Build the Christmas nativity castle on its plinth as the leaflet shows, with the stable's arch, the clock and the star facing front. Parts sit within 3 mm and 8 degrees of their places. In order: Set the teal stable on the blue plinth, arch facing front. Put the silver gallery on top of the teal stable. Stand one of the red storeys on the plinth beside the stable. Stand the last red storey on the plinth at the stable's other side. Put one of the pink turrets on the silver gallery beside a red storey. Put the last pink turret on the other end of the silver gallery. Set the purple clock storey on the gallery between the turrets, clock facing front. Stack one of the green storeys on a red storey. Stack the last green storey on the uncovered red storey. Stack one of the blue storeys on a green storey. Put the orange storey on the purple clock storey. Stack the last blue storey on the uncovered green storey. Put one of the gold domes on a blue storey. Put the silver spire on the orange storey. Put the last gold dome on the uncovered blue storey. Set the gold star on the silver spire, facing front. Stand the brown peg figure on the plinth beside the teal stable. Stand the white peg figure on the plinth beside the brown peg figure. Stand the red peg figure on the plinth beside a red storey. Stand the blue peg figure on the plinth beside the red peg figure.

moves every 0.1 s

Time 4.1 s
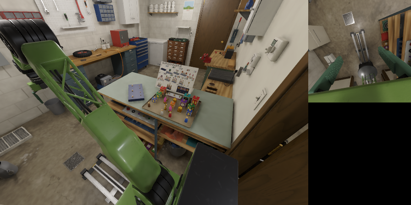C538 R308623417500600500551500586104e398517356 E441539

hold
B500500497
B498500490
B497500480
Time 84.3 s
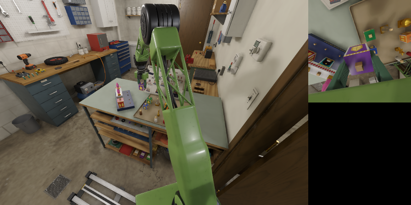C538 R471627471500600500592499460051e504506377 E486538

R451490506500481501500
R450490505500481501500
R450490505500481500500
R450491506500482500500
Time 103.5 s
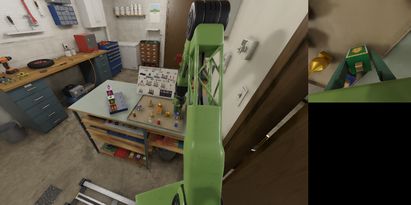C538 R554667436500600500585500552051e549503379 E486538

R500500500500500500460
R500500500500500500490
R500500500500500500490
R500499500500500500490
R500492500
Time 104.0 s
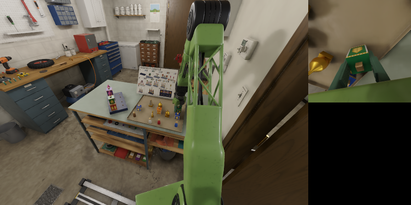C538 R554667436500600500585500552045e549503379 E486538

R500483500
R500477500
R500476500
R500485499
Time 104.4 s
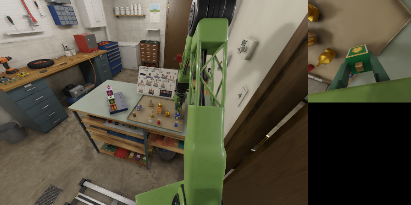C538 R554658436500600500585500552045e549498373 E486538

hold
R501500501
hold
R500499500
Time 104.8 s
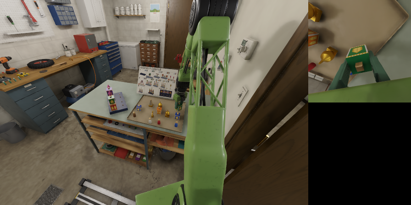C538 R554657436500600500585500552045e549497372 E486538

hold
R498494501
R495485502
R483480505
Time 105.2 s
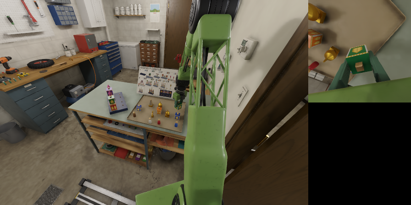C538 R552653436500600500585500552045e548496370 E486538

R465483511
R452487517500501500500
R448488518
R448488517500501501500
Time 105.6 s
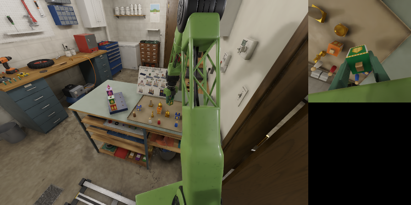C538 R532647443500600500586500552045e537495369 E486538

R448488518500501501500
R448488518500502500500
R448488518
R448488518
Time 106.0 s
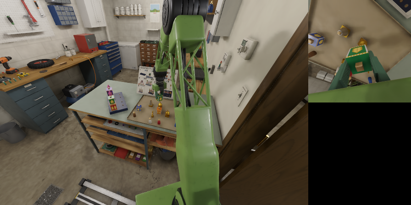C538 R509641451501600500587499550045e525496370 E486538

R448488518500501501500
R447488518
R448488518501501500500
R448488517501502500500
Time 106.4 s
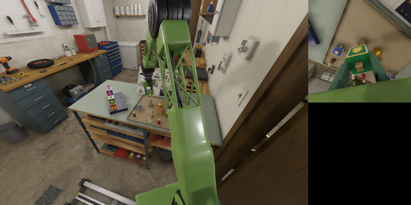C538 R489637457501600500587499549045e513500372 E486538

R448488517
R448488518500501501500
R448488518500501501500
R448489518
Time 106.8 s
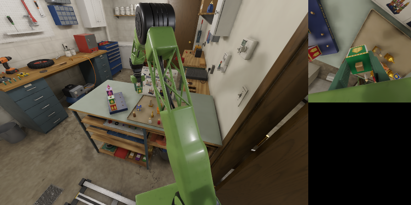C538 R464631466500600500589500547045e501505375 E486538

R448488518500501500500
R448488518500502500500
R448488518
R449489518
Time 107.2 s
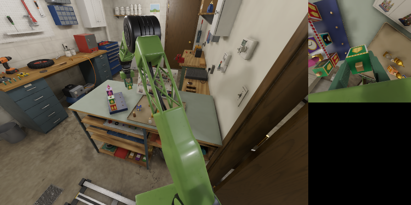C538 R441625473501600500589500545045e489513379 E486538

R448488518501501501500
R448488518
R448488518500502500500
R448489518
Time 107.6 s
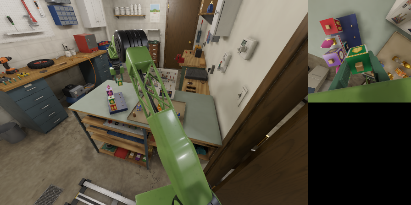C538 R419620481501600500590500543045e476524384 E486538

R448489518
R450489517501501501500
R452492517
R456498515500501500500
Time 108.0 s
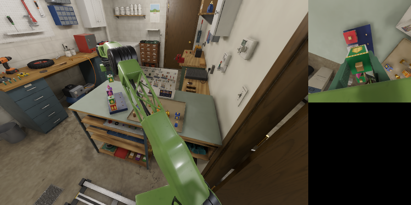C538 R397616488500600500591500542045e462541391 E486538

R462514513500501500500
R472531511
R485541506
R496542503
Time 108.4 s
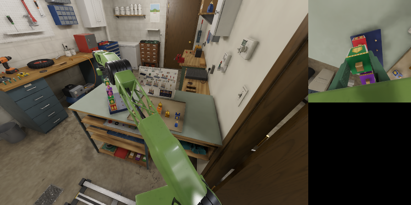C538 R387629492500600500591500541045e453559397 E486538

R501534500
R501524500
R500512500
hold
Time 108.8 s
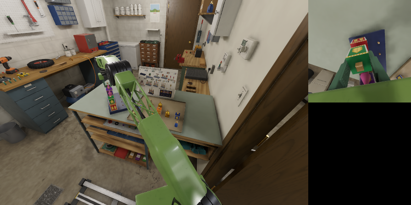C538 R387638492500600500591500541045e453560398 E486538

hold
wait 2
R501503501500501500500
R502506501500502500500
R502508501
